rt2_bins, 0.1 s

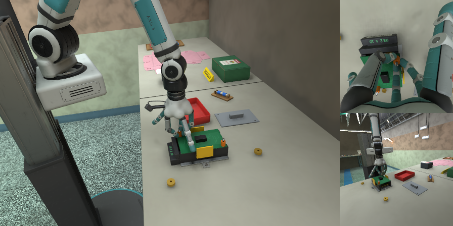R 359 -253 70, 0 0 -100, 98 17 0, 11, tips 0 -13 146, 109 -36 132, 8 11 147, -8 11 146, -111 -36 131. Base. Camera 63 -825 555, 36 77 -52, 88 -47 -9

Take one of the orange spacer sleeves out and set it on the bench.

0 128 128 128 128 128 128 255 128 128 128 127 128 129 128 128 128 127 129 129 128 128 128 128 128 128
